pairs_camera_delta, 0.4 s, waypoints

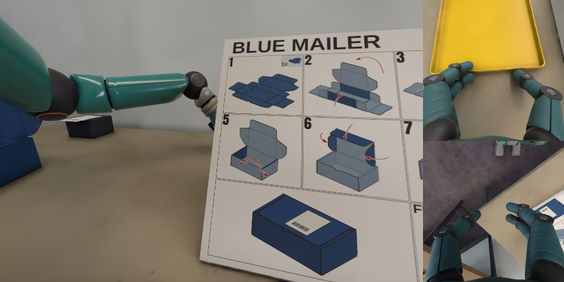R 404 74 -107, -9 92 39, -70 -34 63, 44, tips 0 -31 145, 12 30 147, -12 30 146. L 107 27 494, 65 74 13, -25 38 -89, 70, tips 0 44 144, 12 -43 145, -12 -43 145. Base. Head 46 18. Camera 980, 0 -95 -31

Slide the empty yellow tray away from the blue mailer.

R: position x=+1 y=+0 z=+0 rotation rx=+0.1 ry=+0.0 rz=+0.1 grip=+1 thumb thumb_x=+0 thumb_y=+0 thumb_z=+0 index index_x=+0 index_y=+0 index_z=+0 middle middle_x=+0 middle_y=-1 middle_z=+0 | L: position x=+90 y=+0 z=+0 rotation rx=+0.3 ry=-0.4 rz=-1.4 grip=-1 thumb thumb_x=+0 thumb_y=-1 thumb_z=+0 index index_x=+0 index_y=+0 index_z=+0 middle middle_x=+0 middle_y=+0 middle_z=+0 | base forward=+0 left=+0 turn_left=+0.0
